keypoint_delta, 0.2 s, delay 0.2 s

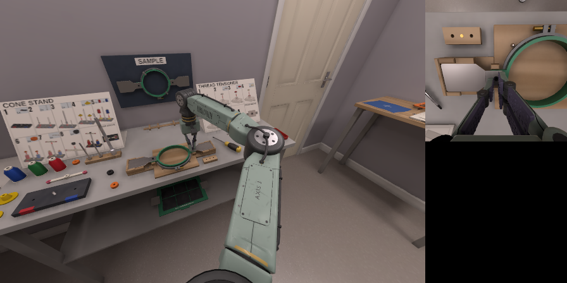R -105 444 575, 0 100 0, -93 0 -36, 8. Base. Camera 482, 0 59 81, 100 0 0

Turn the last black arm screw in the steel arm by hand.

R507500499493500476506500523 B500500500
